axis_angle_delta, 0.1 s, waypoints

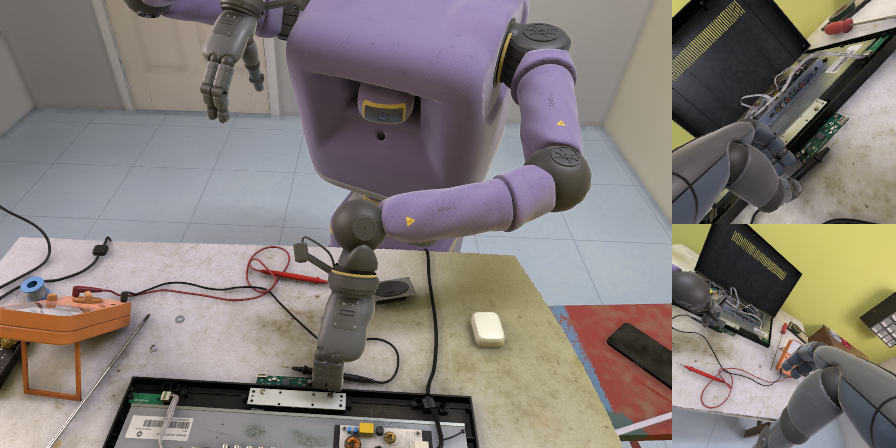R 526 -107 271, 0 0 -100, 100 0 0, 83, tips 17 -11 104, 26 92 107, 7 92 107. L 733 162 22, 3 1 -100, -95 -31 -4, 14, tips 16 -25 106, 26 -54 106, 7 -54 106. Camera 1064 341 610, -67 -35 -65, -47 88 0

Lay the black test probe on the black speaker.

right position: 0.0 0.0 0.0; rotation: 0.11 -0.99 -0.04 0.1
left position: 0.0 0.0 -0.6; rotation: 0.06 -0.14 -0.99 0.6; gripper: 1.4; thumb: 0.1 -0.2 0.0; index: 0.0 0.0 0.0; middle: 0.0 -0.1 0.0
